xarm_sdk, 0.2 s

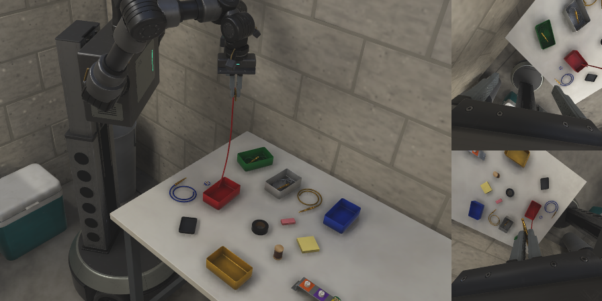R 501 -253 477, 4 1 -100, -98 -18 -4, 7. L 434 111 385, 0 0 -100, 0 -100 0, 110. Base. Camera 649 -1524 1191, -10 80 -59, 98 17 6
right.set_servo_cartesian([500.8, -252.7, 477.4, -177.8, 0.2, -79.6])
right.set_gripper_position(53)
left.set_servo_cartesian([434.0, 110.9, 385.0, -179.9, 0.0, 0.0])
left.set_gripper_position(850)
base.move(0.0, 0.0, 0.0)

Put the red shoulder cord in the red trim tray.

right.set_servo_cartesian([498.7, -237.7, 477.8, -179.2, 0.2, -79.9])
right.set_gripper_position(0)
left.set_servo_cartesian([434.1, 110.7, 384.9, -180.0, 0.0, 0.0])
